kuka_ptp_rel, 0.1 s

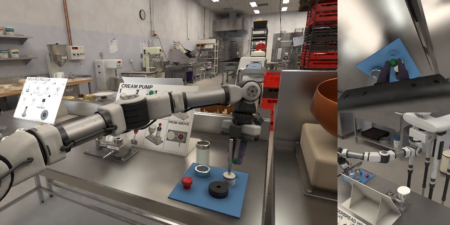R joints -4 95 87 47 80 106 -39, 835 -225 66, -22 2 -98, -10 -100 0, 20. Torso joints 630. Camera 219 -473 405, 73 63 -27, 65 -76 -3

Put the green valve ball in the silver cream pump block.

PTP_REL {A1 -0.47, A2 0.18, A3 0.02, A4 0.49, A5 0.10, A6 -0.04, A7 -0.25}
GRIP(14.4)
